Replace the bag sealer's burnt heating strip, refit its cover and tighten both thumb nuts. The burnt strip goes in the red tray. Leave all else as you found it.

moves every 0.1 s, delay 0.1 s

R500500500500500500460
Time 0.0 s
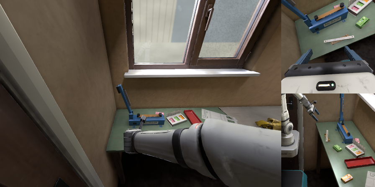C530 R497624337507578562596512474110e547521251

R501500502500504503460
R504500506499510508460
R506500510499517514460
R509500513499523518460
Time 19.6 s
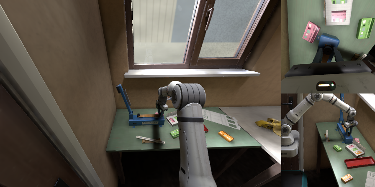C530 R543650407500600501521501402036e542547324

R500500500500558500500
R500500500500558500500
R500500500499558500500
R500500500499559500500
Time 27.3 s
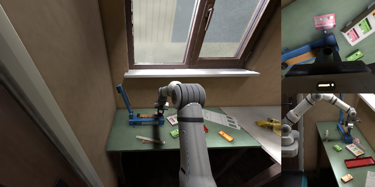C530 R543649407500600501596500474036e542547324

R500499499500501500500
R500499499500512500500
R500498500500526500500
R500499500499541500500
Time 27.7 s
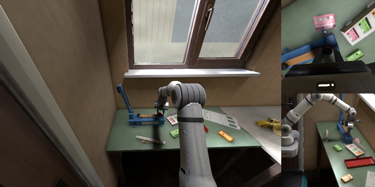C530 R543649407500600501591500458036e542547324

R500499500499551500500
R500500500500557500500
R500500500500558499500
R500501499500558499500
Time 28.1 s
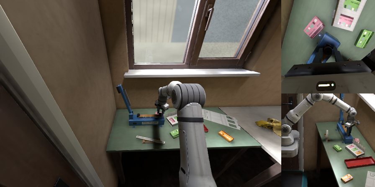C530 R543649407500600500547500412036e542547324

R500501500500558500500
R500500500500558500500
R500500500500558500500
R500500500500558499500
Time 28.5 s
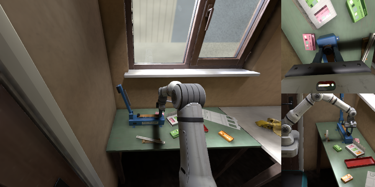C530 R543649407500600500469500405036e542548324

R500500499500558500500
R500499500500558500500
R500500500500558500500
R500500500500558500500
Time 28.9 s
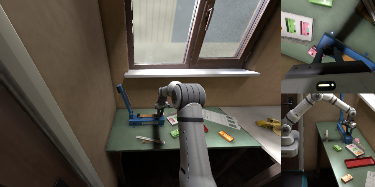C530 R543649407500600500406500466036e542548324

R500500499500558500500
R500499500500559500500
R500500500500559500500
R500500500500558500500
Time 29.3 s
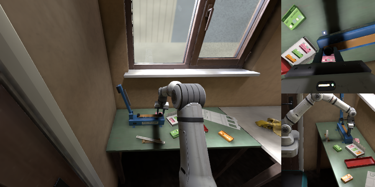C530 R543649407500600500407500536036e542548324

R500500499500558500500
R500499500500558500500
R500500500500558500500
R500500500500558500500
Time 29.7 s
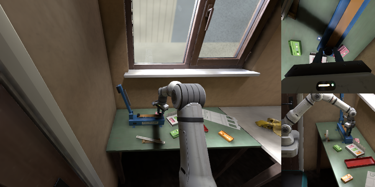C530 R543649407500600500461500592036e542547324

R500500500500558500500
R500499500500558500500
R500499500500558500500
R500500500500558500500
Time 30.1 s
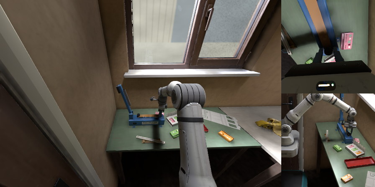C530 R543649407500600500539500592036e542547324

R500500500500558499500
R500500500500552499500
R500499500500543500500
R500499499500527500500
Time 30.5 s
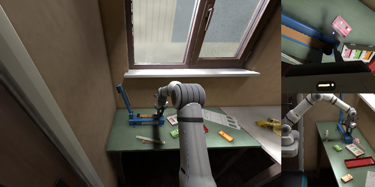C530 R543649407500600500594500534036e542548324

R500500499500512500500
hold
R500500500
hold
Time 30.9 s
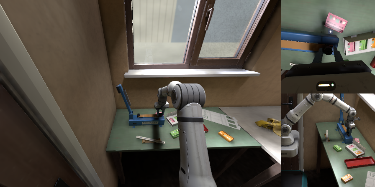C530 R543650407500600500597500524036e542547324

R500499500500500500488
hold
hold
R499500500
R499500500500494500500
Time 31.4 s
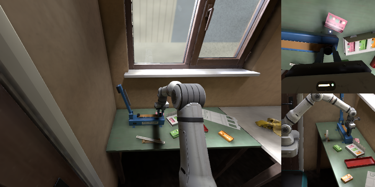C530 R543649407500600500597500523027e542547324

R499500500500481500500
R499500500500466500500
R499499500500453500500
R499499500500445501500
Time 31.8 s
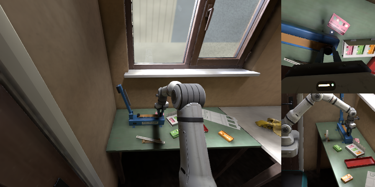C530 R543649407500600500585499553027e542548324

R499498500500442501500
R499498500500441500500
R499498499500441501500
R499497499499441501500
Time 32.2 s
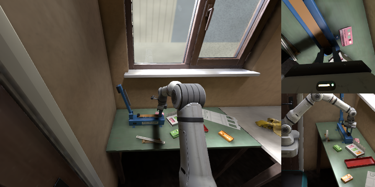C530 R543649407500600501512499599027e542547324

R499497499499442500500
R499497499500442500500
R499499499500441501500
R499500499499441501500
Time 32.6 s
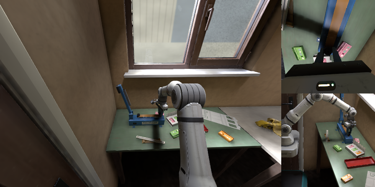C530 R543649407501600501445500583027e542547323

R499500499499442500500
R499500499499442500500
R499500499500442500500
R500500499500442500500
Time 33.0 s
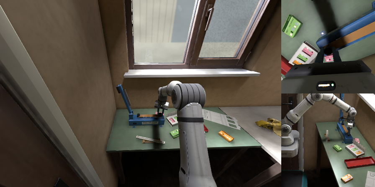C530 R543649407500600500400500507027e542547324

R500499499500442500500
R500499499499442500500
R500500499499442500500
R500500499499442500500
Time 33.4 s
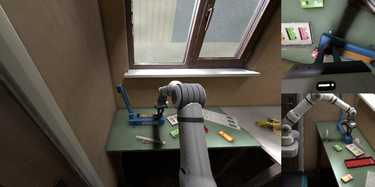C530 R543649407500600500419501441027e542547324

R500500499500442500500
R500499499500442501500
R500499499500442501500
R500499499500441500500
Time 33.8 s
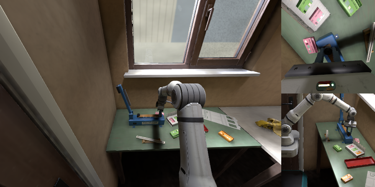C530 R543649407500600500487500401027e542547324

R500500500500441500500
R500500500500442500500
R500500500500442500500
R500499500500445500500
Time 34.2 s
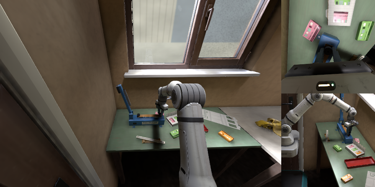C530 R543649407500600500563500422027e542547324

R500499500500452500500
R500500500500464500500
R500500500500481500500
hold
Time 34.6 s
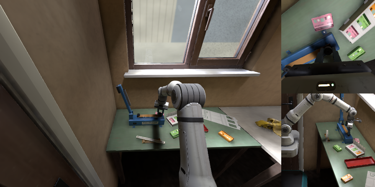C530 R543649407500600500596500473027e542547324

hold
R500500499500500500500
hold
R500495500
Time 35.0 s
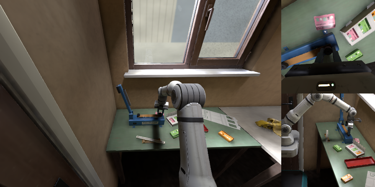C530 R543649407500600500596500474027e542547324

R501488499500501500500
R505484491500511500500
R512484481500524500500
R519489471500537500500
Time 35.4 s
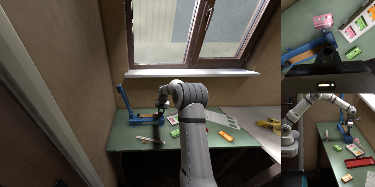C530 R546643402500600500589500454027e543544320

R522497465500544500500
R522507465500548500500
R519516469500549500500
R514529478500546500500
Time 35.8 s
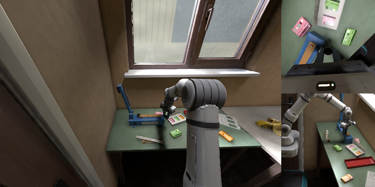C530 R553645390500600501548501413027e546537311

R508539487499541499500
R504545495499536499500
R501546499500532500500
R500540500501525500500
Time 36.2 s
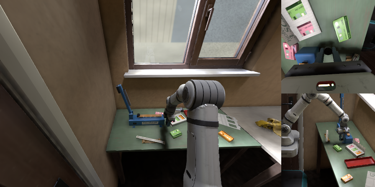C530 R556662387500600500498500400027e548542317

R500531500500518500500
R500521500500510500500
R500513500
R500506500
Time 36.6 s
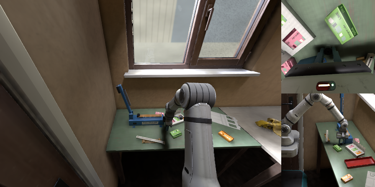C530 R556672387500600500481500402027e548546322

R500504500
hold
hold
R500500500
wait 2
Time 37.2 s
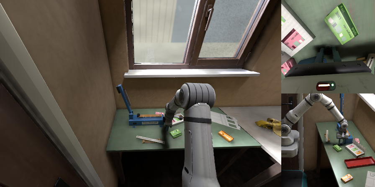C530 R556672387500600500481500402027e548546322

hold
R500500500500500500513
hold
hold
hold
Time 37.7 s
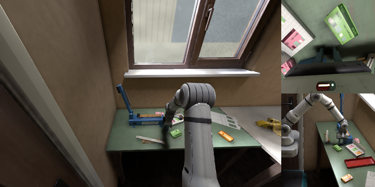C530 R556672387500600500481500402038e548546322

R500499500
R500495500500502500500
R500487500500506500500
R500472500500511500500
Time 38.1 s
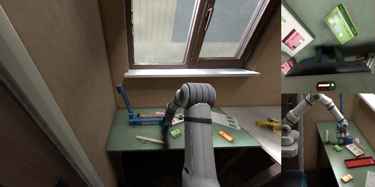C530 R556669387500600500476500403040e548545321

R500459499500515500500
R499448499500519500500
R496444500500524501500
R486447504500532501500
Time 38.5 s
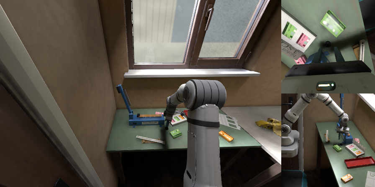C530 R555648387499600501449500414040e547538311

R473456508499539501500
R459472513499545500500
R450487516499548500500
R445497517499549501500
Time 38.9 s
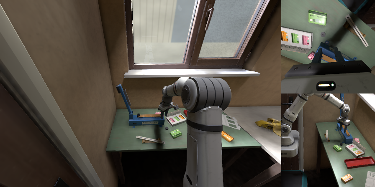C530 R540638392499600501412500453040e541536309

R444500518499549501500
R444500518499549501500
R443500518499550501500
R443500517499550501500
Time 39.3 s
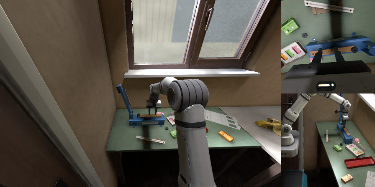C530 R518638399498600500402498519040e532541315

R445501517499548501500
R450505515499542501500
R458509512500534501500
R472512507500521501500
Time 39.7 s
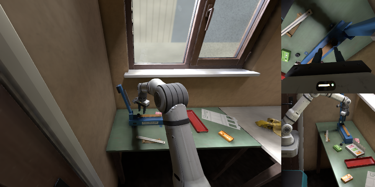C530 R497640405497600500429498570040e523547321

R486511503500509501500
R496507500
hold
R500500500
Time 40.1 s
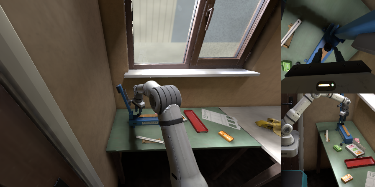C530 R494643406496600500435498576040e521549323

hold
R500500500500500500495
R501502500
R501505500
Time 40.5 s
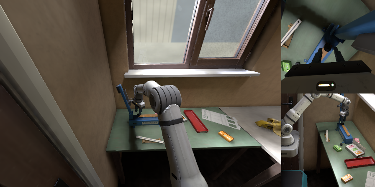C530 R494643406496600500435498576035e521549323

R502510501
R502514501
R502515500
R501512500
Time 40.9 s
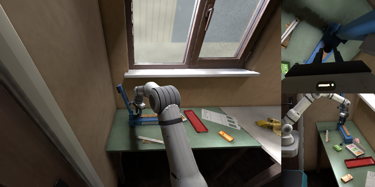C530 R494649406496600500435498576035e521551324

R500507500
hold
hold
hold
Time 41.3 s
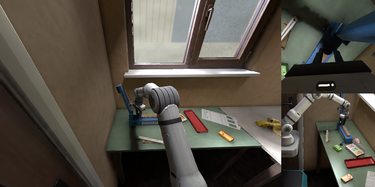C530 R494650406496600500435498576035e521551325

R500500500500500500489
hold
hold
hold
R499499500500497500500
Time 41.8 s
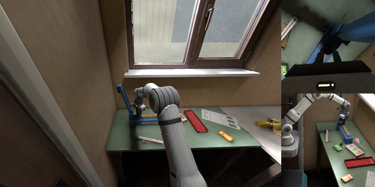C530 R495650406496600500435498576027e521551325

R499499500501484500500
R499499499501469501496
R499499499502455501500
R499499499503447501500
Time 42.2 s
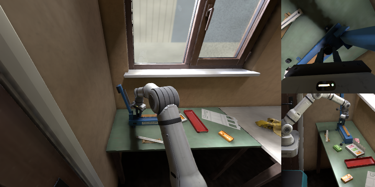C530 R494650406497600499412498547027e520552325

R499499498503443501500
R499499498503443502500
R500499498502443502500
R500499498502442502500
